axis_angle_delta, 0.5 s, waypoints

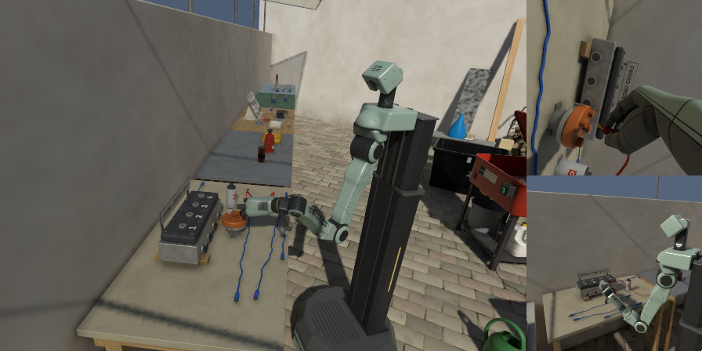R 603 -49 175, 15 -90 -41, 99 11 11, 10, tips 19 40 149, 31 69 150, 8 70 150, -14 52 68. Base. Camera 887 1122 870, -26 -88 -40, -96 27 4

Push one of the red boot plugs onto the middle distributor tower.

position: 3.3 -5.5 0.8; rotation: -0.95 0.04 0.30 20.5; gripper: 0.0; thumb: 0.2 2.2 -0.7; index: -0.2 -1.1 -0.4; middle: -0.1 -1.0 -0.4; ring: 0.0 0.0 0.0
base: 0.0 0.0 0.0
